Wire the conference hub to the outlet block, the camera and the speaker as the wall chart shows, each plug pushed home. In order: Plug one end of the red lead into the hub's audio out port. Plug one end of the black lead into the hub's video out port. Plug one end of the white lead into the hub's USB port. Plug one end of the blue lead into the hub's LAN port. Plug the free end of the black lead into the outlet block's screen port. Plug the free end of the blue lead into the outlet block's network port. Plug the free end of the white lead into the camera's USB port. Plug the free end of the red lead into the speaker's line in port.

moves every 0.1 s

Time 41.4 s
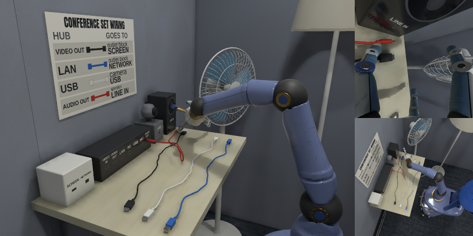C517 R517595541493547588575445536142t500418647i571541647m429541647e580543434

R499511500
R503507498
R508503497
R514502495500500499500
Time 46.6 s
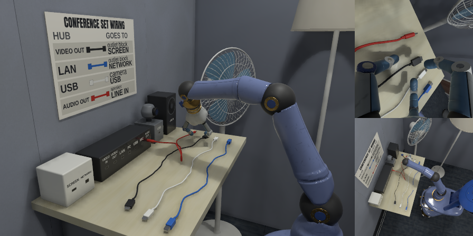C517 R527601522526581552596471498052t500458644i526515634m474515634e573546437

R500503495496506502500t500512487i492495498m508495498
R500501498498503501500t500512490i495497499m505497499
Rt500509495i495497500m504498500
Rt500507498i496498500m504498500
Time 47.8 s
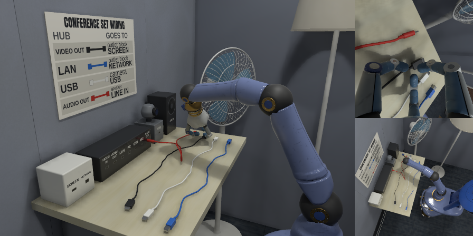C517 R529606526525583550596472498020t500480632i514508631m486508631e572547439

R503513506m498501501
R501510502i502501501
R501507500
R500504500
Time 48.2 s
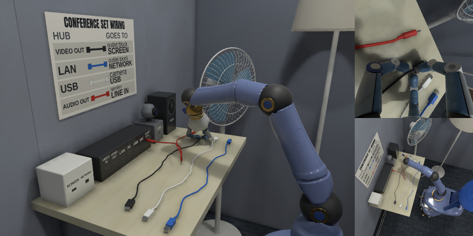C517 R530610527525583550596472498022t500481632i516509632m484509632e572547440

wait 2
Rt500503500i498499500m502498500
Rt500505500i496498500m504497500
hold
Rt500504500i496498500m504497500
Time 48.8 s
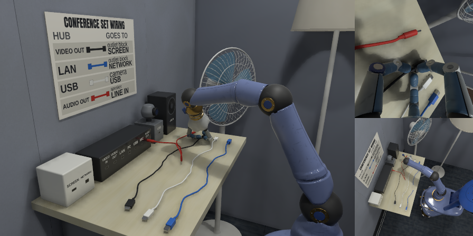C517 R530610526525583550596472498014t500485632i513508632m487508632e572547440

R500503501t500504500i496498500m504497500
Ri496498500m504497500
R501502500t500504501i496497500m504497500
Rt500504501i500499500m499500500
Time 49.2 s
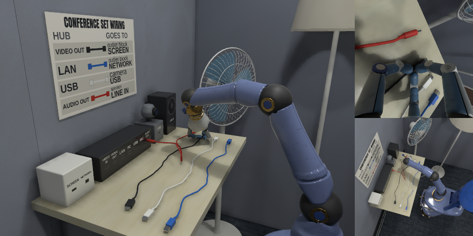C517 R530610526525583550596472498008t500489633i511506633m491506633e572547440

Rt500505500
R500499501t500501498i497499498m503498498
R500494501t500502497i494497497m506496497
R500489501
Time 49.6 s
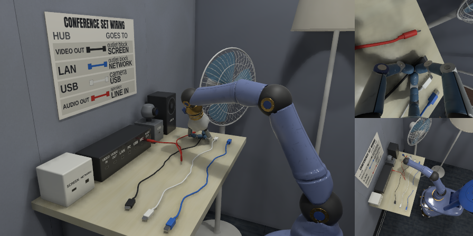C517 R530609527525583550596472498005t500491632i509505632m491506633e572547440

R501487500t500502499i497498499m504497498
R501485500
R500484500
R500490500
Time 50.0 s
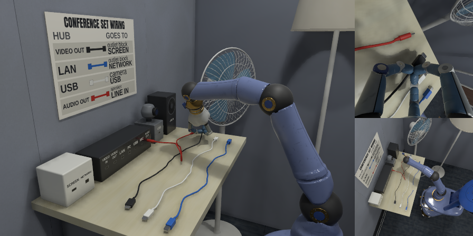C517 R530603527525583550596472498003t500490633i507504631m492506633e573547439

R500496500
hold
hold
R499497499500498500500t500503498m504497497
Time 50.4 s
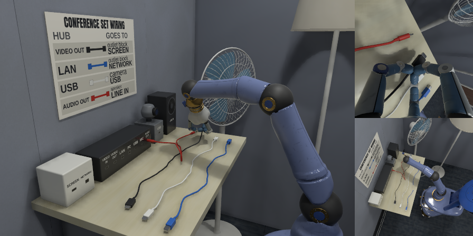C517 R530602527525583550596472498002t500490633i507504631m492506633e573547439

R498493498500496500500i498499499m505496497
R498487496501493500500t500504498m506496496
R497481494501490500500t500505497i496498498m507495495
R496476492502486500500t500506496i495498497m508494494
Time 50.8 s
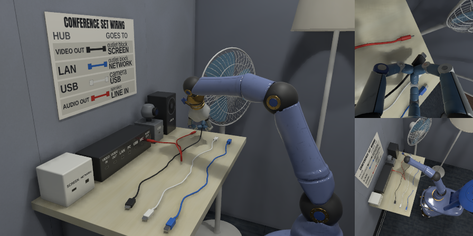C517 R529597525520582553596472507002t500491633i506503631m492506633e576545437

R495472491503483500500
R494472489504482500500
R493474487505482500500t500507496i495497497m509493493
R492475486507482500500t500506496i496498497m508494494
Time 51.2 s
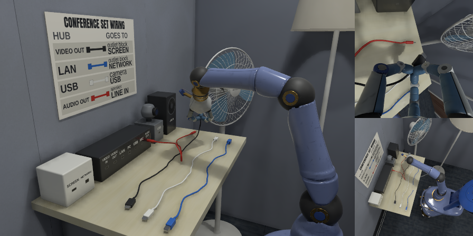C517 R525586521505579561591471530001t500491633i506503631m492506633e585541431

R492478485508482501500i495497497m509494493
R491482483508482501500m508494494
R491484482508482502500t500507496m509494493
R490486480508482502500t500506496m508494494
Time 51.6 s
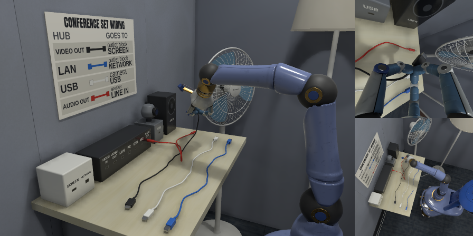C517 R521577514487571569581467549001t500491633i506503631m492506634e596538424

R489487477508482503500t500507495m509494493
R487489475506482503500m509493493
R486492472505481503500t500508495i494497496m510493492
R484495469503481502500t500508494i493496495m511492491
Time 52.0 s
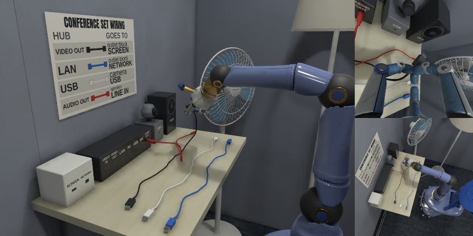C517 R515572503465563570567464565001t500491633i506503631m492506634e606537418

R484496465502481502500t500508495i494496496m510493492
R482498462501481501500t500508494i493496495m511492491
R481499459500481501500t500509494i492496494
R478501455499482500500
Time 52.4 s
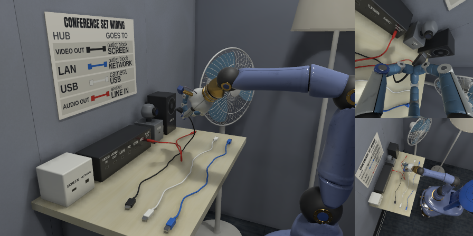C517 R507571487446560559547463580001t500491633i506503631m492506634e614537415

R478503453498483499500
R476506452497486498500i492495494m512491490
R474509453496489498500
R471514455496492496500t500508494i494496495m510492491
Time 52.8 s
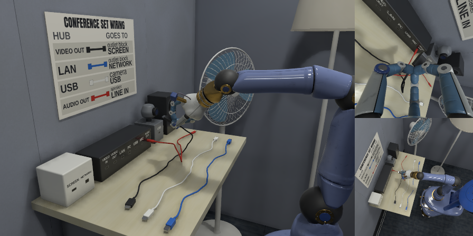C517 R496574466437563545529465589000t500491633i506503631m493506634e614537416

R470518458495495494500t500507495i494497496m509493492
R468523460495497493500i495497497m509493493
R467527465494498492500i494497496m509493492
R465532471494499492500m509493493
